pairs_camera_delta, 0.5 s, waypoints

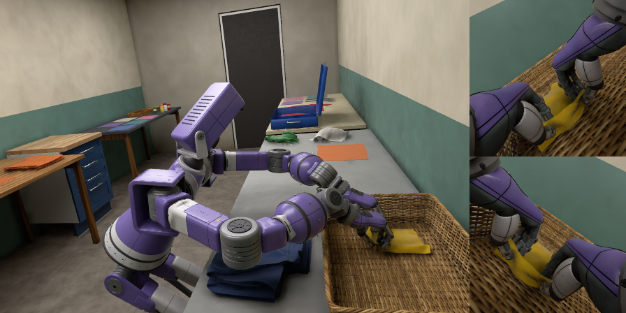R 419 256 992, 34 88 34, 94 -34 -8, 8, tips 15 37 124, 21 60 125, 4 61 125, -13 60 121. L 436 229 1069, 30 95 11, -84 21 51, 8, tips 15 -37 123, 21 -60 125, 4 -60 125, -13 -60 121. Base. Camera 608, -12 -95 -28

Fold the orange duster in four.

R: position x=+2 y=+0 z=+0 rotation rx=+0.4 ry=-0.1 rz=+0.2 grip=+17 thumb thumb_x=-1 thumb_y=-11 thumb_z=+1 index index_x=+0 index_y=+9 index_z=+0 middle middle_x=+0 middle_y=+7 middle_z=+0 ring ring_x=+0 ring_y=+9 ring_z=+0 | L: position x=+2 y=+0 z=+0 rotation rx=+0.3 ry=-0.2 rz=+0.6 grip=+15 thumb thumb_x=+0 thumb_y=+11 thumb_z=+1 index index_x=+0 index_y=-8 index_z=+1 middle middle_x=+0 middle_y=-7 middle_z=+1 ring ring_x=+0 ring_y=-7 ring_z=+0 | base forward=+0 left=+0 turn_left=+0.0
